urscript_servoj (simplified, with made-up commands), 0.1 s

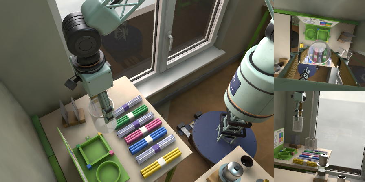R joints -33 39 88 -1 53 -12, 742 457 1140, 0 -1 -100, 71 -70 1, 95. Torso joints 220. Base. Camera 517 858 1802, 13 -60 -79, -98 -20 -1
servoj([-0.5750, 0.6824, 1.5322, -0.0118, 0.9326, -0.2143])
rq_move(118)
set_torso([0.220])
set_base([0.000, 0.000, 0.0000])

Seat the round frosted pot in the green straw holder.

servoj([-0.6316, 0.7143, 1.4821, 0.0020, 0.9415, -0.1674])
rq_move(129)
set_base([0.000, 0.000, -0.0001])
